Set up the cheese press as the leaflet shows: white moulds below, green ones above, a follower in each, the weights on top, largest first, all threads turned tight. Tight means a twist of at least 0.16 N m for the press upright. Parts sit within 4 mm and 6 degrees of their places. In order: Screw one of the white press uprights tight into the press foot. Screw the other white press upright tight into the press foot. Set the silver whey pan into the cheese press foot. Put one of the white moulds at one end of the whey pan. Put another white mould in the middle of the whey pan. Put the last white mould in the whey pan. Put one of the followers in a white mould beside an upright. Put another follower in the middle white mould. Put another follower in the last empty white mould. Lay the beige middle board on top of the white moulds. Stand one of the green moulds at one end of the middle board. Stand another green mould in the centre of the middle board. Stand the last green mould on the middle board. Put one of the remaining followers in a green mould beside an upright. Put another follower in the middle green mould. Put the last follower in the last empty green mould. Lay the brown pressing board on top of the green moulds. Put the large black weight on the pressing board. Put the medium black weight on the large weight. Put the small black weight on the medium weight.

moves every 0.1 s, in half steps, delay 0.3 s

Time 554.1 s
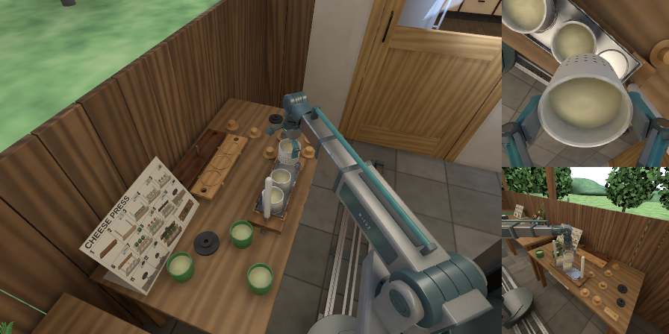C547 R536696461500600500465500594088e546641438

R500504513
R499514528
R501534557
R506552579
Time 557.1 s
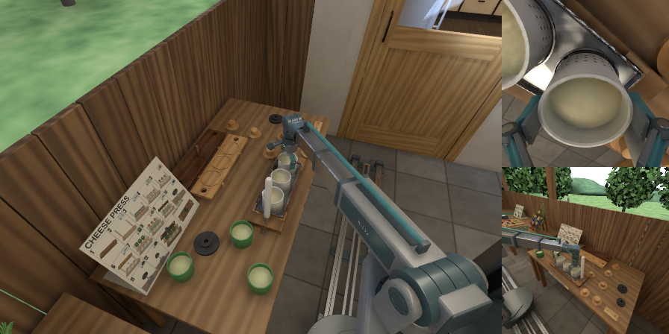C547 R539733480500600500465500594088e547673456

hold
hold
R500486500
R500470500
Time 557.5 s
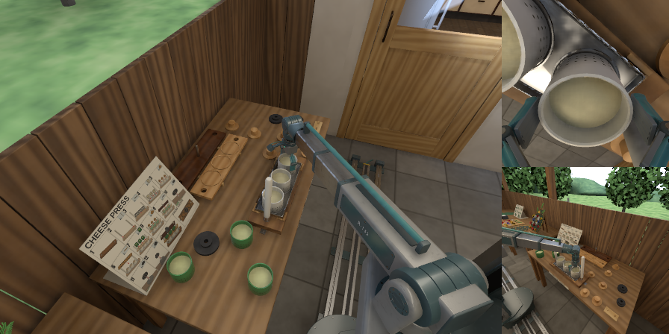C547 R539735480500600500465500594096e547674456

R497438503
R495412509
R488394524
R479392543500500500460
R468404568
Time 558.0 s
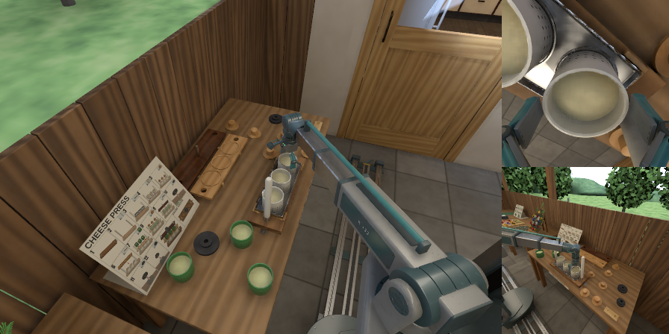C547 R539732480500600500465500594096e547670456

R461418585
R454436600
R454452608
R465468615
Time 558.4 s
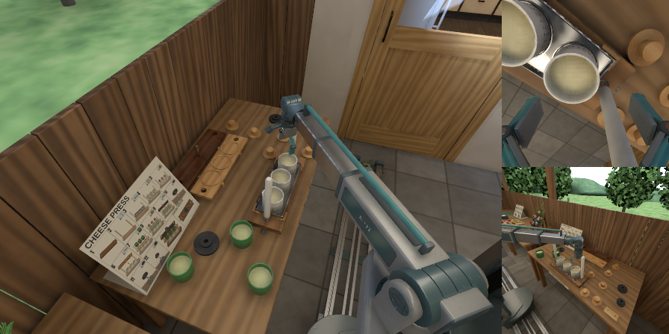C547 R535711487500600500465500594094e544654463

R485484619
R518508611
R550530598
R577550577
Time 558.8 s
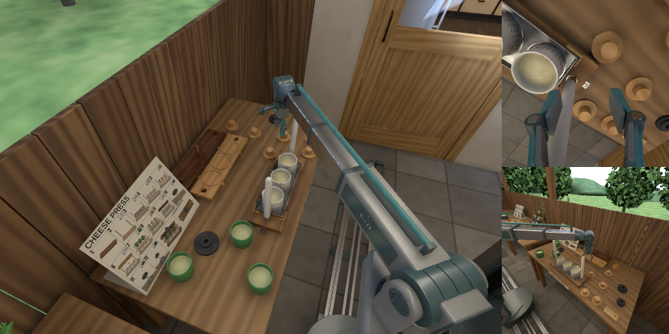C547 R528702505500600500465500594056e536645482

R592560561
R599568548
R600568546
R598568545
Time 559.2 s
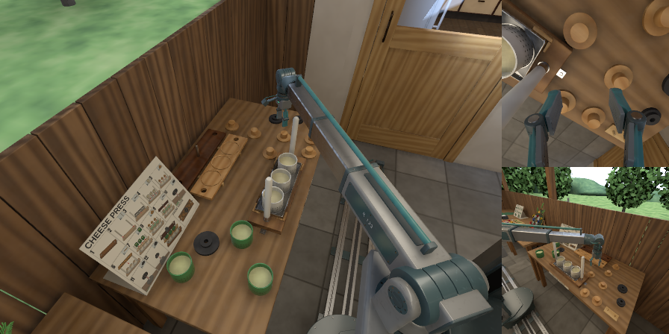C547 R534705523500600500465500594056e541648499

R598570545
R598570542
R595572543
R591570541
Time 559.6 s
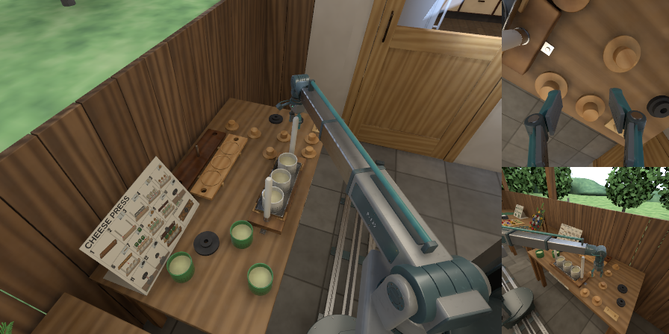C547 R549716531499600500465500594056e557659508

R585566539
R566554528
R542536518
R519520509
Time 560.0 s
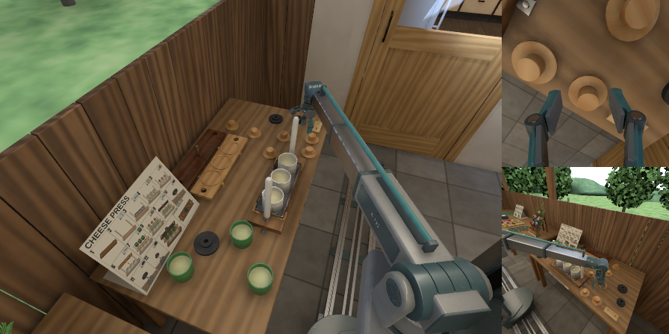C547 R569730540499600500465500594056e572671515

hold
R503502500
hold
hold
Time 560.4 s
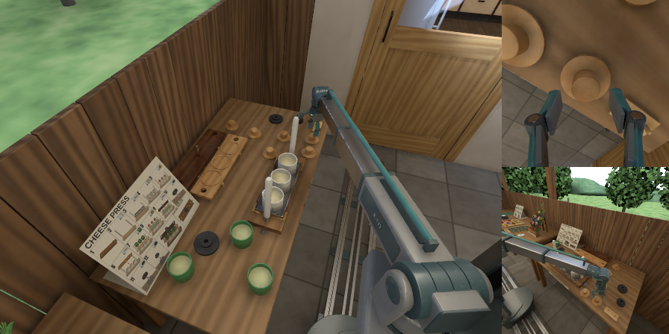C547 R578738544499600500465500594056e580678519

R500506500
R500516500
R499530502
R499538502
R499536502
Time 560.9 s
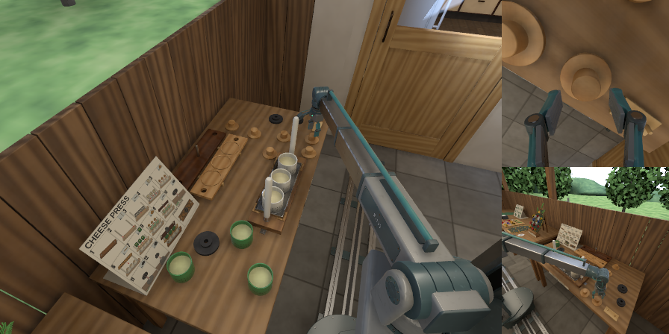C547 R578738544500600500465500594056e580678519

R500528500
R501516498
hold
hold
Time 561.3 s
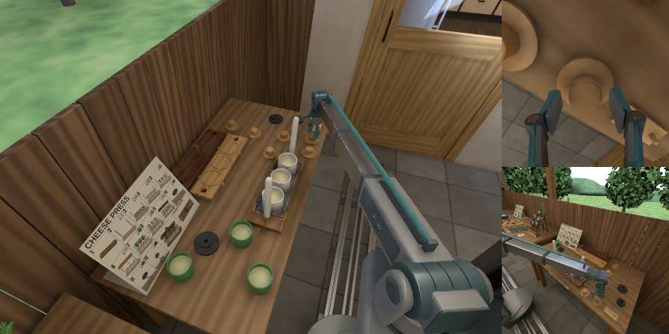C547 R578744544500600500465500594056e580683519

R500500500500500500460
R500500500500500500460
R499500502500500500460
R500500500500500500460
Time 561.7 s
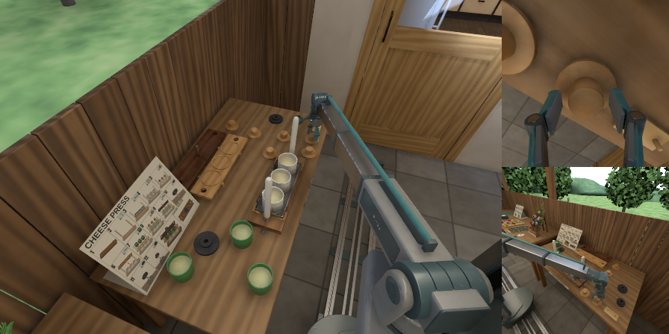C547 R578746544500600500465500594056e580685519

R500500500500500500461
hold
hold
hold
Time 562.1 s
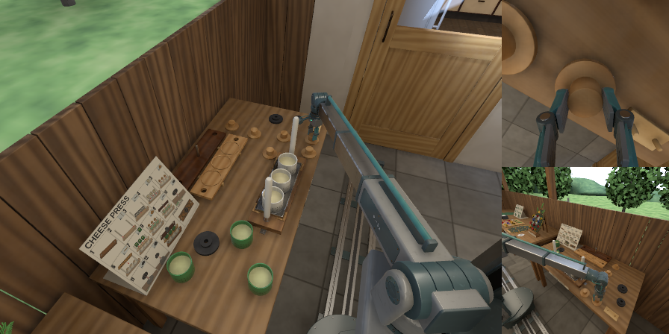C547 R578746544500600500465500594039e580685519

R496486499
R490470494
R466450481
R444436467
R420428455
R408426450
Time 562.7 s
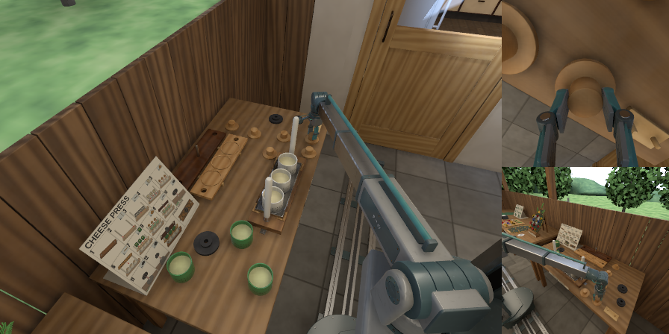C547 R578745544500600500465500594038e580683519

R404430443
R401434441
R400438438
R399444437
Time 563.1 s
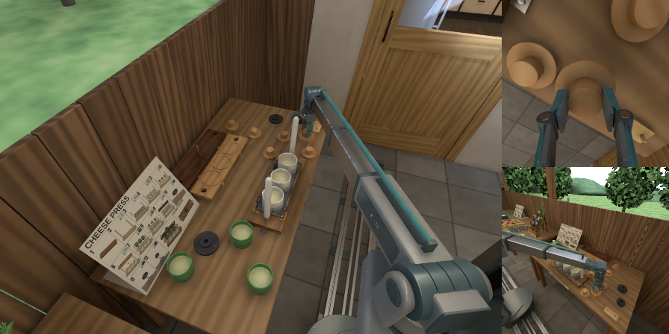C547 R565732537500600500465500594038e569672512

R397446435
R399448434
R398452431
R400452429
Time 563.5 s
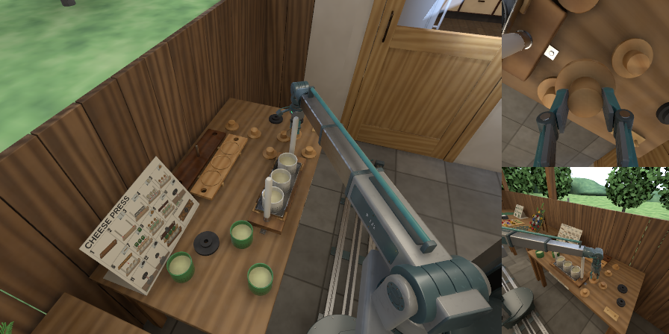C547 R548721526500600500465500594038e553662501

R402454424
R410454417
R431452409
R460452402
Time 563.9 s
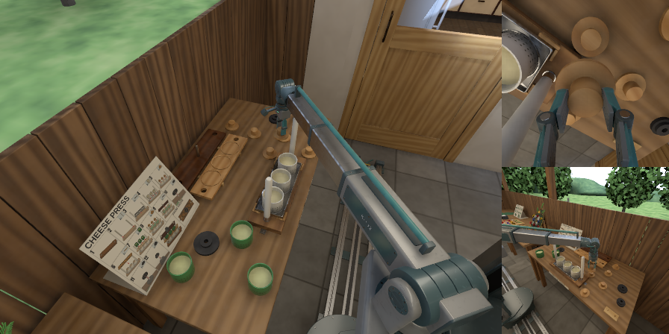C547 R532713515500600500465500594038e537654490

R513462405
R560474415
R595496429
R606520441
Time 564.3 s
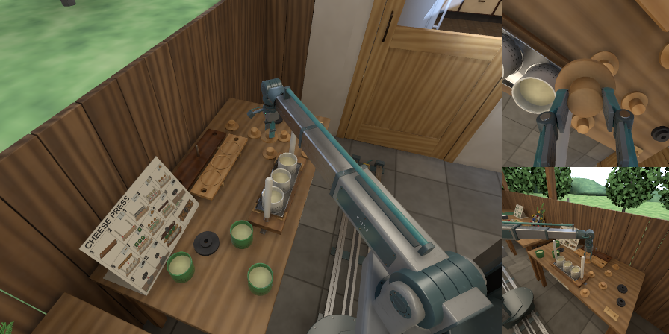C547 R517704500500600500465500594038e526647475

R590554456498500499500
R566576470
R537574482
R518556492
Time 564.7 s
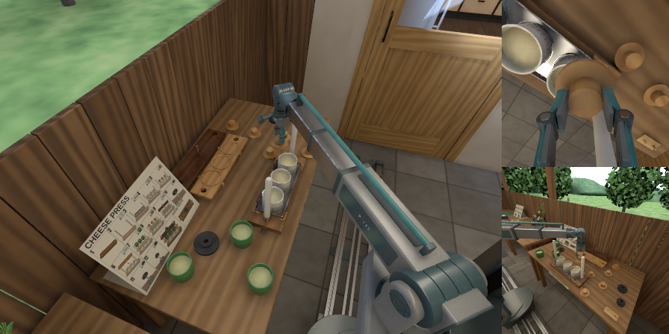C547 R530702484499600500465499594038e539645461

R507530498
hold
hold
hold
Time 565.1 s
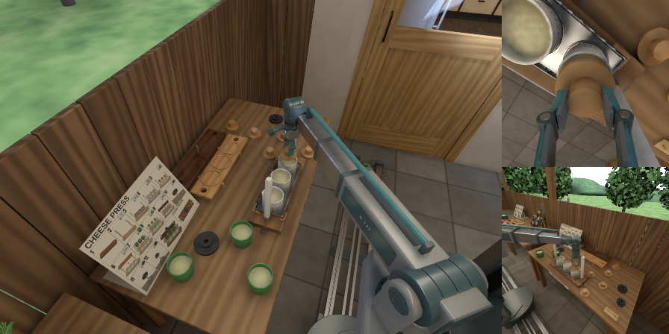C547 R539714480500600500465500594038e547656456

R500510500
R500520500
R500530500
R500534500
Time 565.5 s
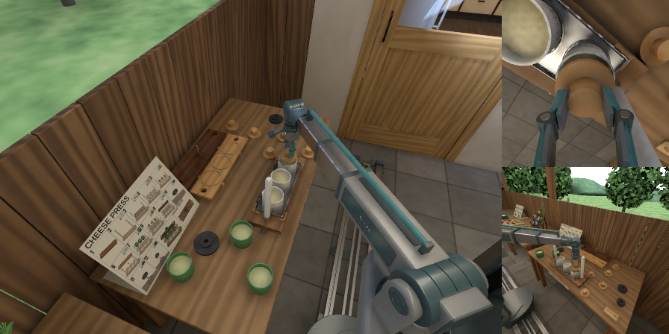C547 R539716480500600500465500594038e547657456

R500534500
R500532500
R500526500
R500520500500500500516
